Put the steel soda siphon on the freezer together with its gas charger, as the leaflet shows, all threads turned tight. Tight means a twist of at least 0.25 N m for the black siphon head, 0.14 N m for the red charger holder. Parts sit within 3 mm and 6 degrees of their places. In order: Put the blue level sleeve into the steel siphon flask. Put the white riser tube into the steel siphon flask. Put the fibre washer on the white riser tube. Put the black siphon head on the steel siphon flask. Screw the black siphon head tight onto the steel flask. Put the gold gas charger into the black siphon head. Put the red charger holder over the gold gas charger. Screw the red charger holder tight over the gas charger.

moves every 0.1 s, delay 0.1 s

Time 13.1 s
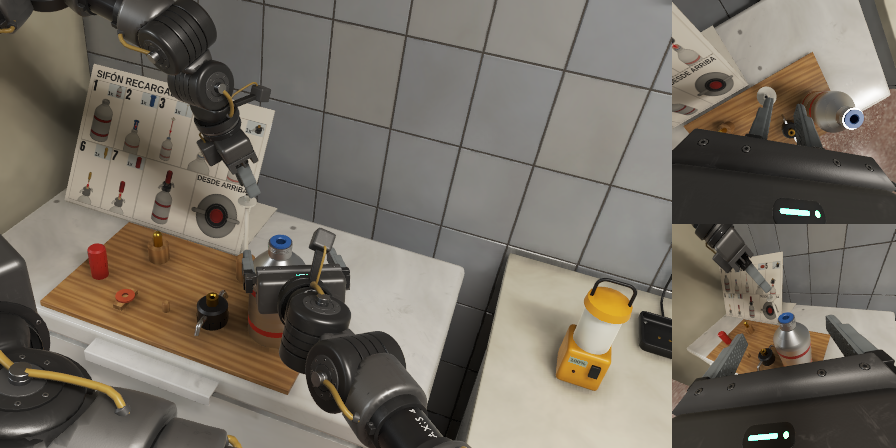C535 R497645434483526595598500518110e543620314 L476650484533593518549500413030e400568491

L493501511500497500500
L498501504500499500500
hold
hold
L500499499
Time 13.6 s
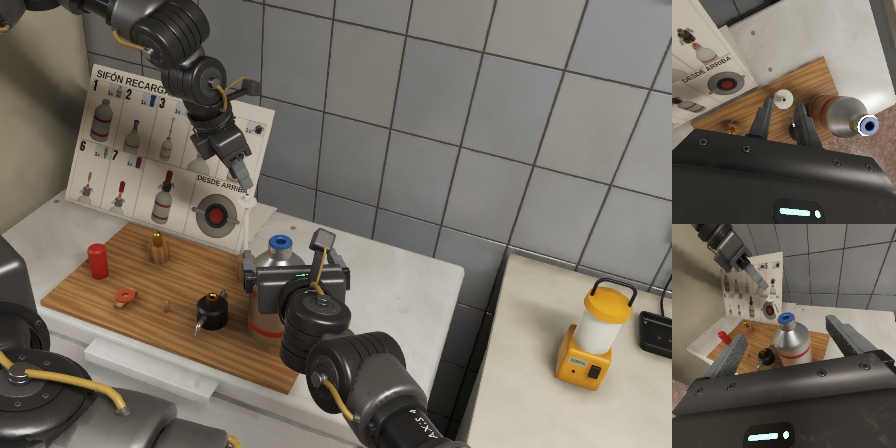C535 R497645434483526595598500518110e543620314 L474651488532593520552500415030e396569494

hold
hold
hold
L500499499
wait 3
L503510502
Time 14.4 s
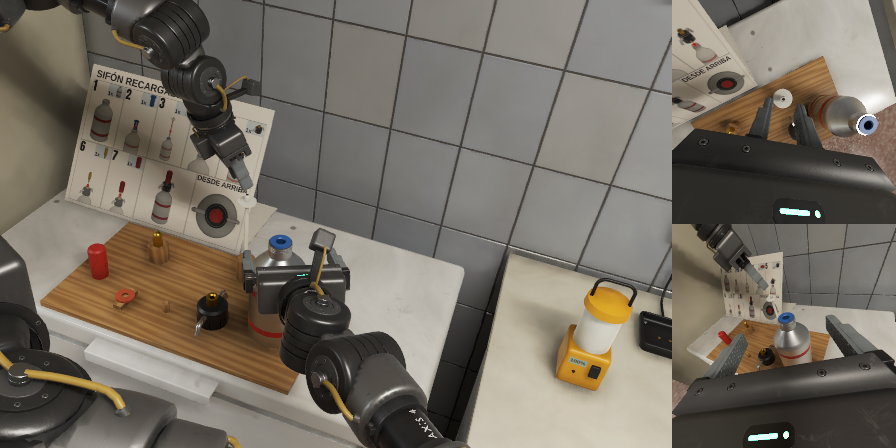C535 R497645434483526595598500518110e543620314 L474650488532593520552500415030e396569493

L506519504
L507523505
L506518505
L504512503
L502506501500500499500
